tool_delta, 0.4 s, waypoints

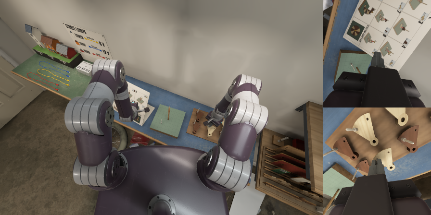R 341 904 380, 0 100 0, 69 0 -72, 4. L -164 779 446, 4 77 64, 5 -64 77, 0. Base. Camera 1004, 0 87 50, 100 0 0

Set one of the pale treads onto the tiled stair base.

R478479400500500477496 L500500500500500502501 B500500501
